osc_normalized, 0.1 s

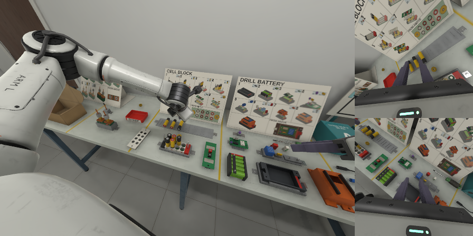R 557 -226 182, 45 36 -82, 63 -77 0, 36. L 575 255 141, 57 29 -77, -20 -86 -47, 34. Base. Head 27 40. Camera 146 39 515, 68 35 -64, 46 -89 0

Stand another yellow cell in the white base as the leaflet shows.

[0.000, 0.000, 0.000, 0.000, 0.000, 0.000, 0.44, 0.004, -0.003, -0.081, -0.162, -0.038, 0.119, 0.43, 0.000, 0.000, 0.000, 0.000, 0.000]
